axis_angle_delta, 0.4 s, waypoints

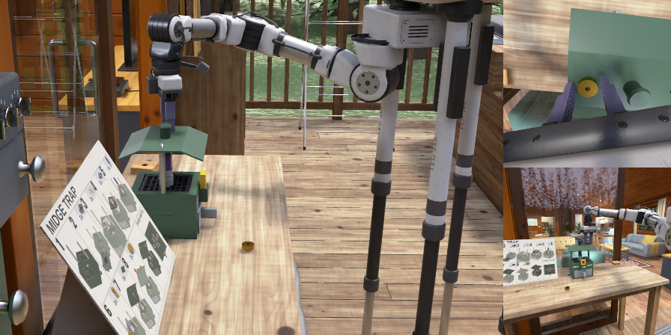R 779 34 1034, 0 0 -100, -6 100 0, 37. Base. Camera 1023 1637 1504, -25 -91 -34, -96 27 1

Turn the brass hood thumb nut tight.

position: 0.0 0.0 -0.1; rotation: 0.00 -0.01 1.00 55.4
base: 0.0 0.0 0.0
